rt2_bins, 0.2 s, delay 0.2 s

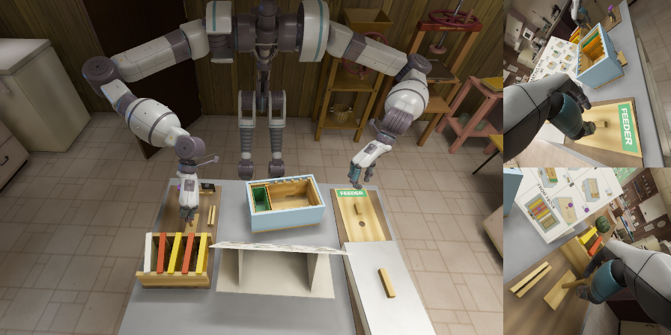R 683 -313 110, 5 -34 -94, 99 15 0, 4, tips 29 36 154, 29 81 155, 7 40 124. L 567 364 151, 22 14 -97, -47 88 2, 31, tips 21 -32 153, 30 -84 155, 6 -84 154. Base. Camera 1238 -70 954, -68 0 -73, 1 100 0

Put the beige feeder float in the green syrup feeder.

0 128 128 128 128 128 128 255 128 131 128 128 126 128 128 128 126 128 128 128 128 128 128 189 128 128 128 128 128 128 128 128 128 128 128 128
